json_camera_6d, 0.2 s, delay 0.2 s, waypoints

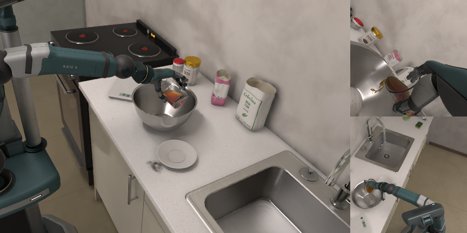R -10 -88 1136, 37 70 61, 77 -60 23, 67, tips 17 7 126, 21 90 127, 4 90 126. Camera 797, 11 -79 -60
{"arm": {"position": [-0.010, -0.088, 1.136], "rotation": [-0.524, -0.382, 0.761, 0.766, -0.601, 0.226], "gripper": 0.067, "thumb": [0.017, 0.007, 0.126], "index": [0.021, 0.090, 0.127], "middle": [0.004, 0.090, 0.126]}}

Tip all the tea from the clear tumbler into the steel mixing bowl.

{"arm": {"position": [-0.010, -0.087, 1.142], "rotation": [-0.582, -0.241, 0.776, 0.688, -0.655, 0.313], "gripper": 0.053, "thumb": [0.017, 0.039, 0.121], "index": [0.020, 0.070, 0.126], "middle": [0.004, 0.083, 0.125]}}
